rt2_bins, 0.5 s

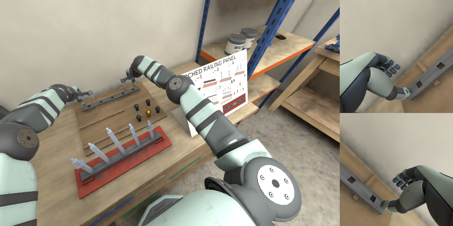R 774 -159 86, 18 6 -98, 98 3 18, 46, tips 12 10 105, 17 68 105, 3 69 105, -10 69 102. L 762 116 86, 19 -5 -98, -98 -3 -19, 46, tips 12 -10 105, 18 -69 106, 3 -68 105, -11 -69 102. Base. Head -30 52. Camera 122 -38 575, 53 -31 -79, -50 -86 0

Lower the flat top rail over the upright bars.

0 127 127 96 130 127 130 108 128 128 128 128 128 128 128 128 128 128 128 128 129 128 97 128 128 128 109 128 128 128 128 128 128 128 128 128 128 128 128 128 128 128 128 128
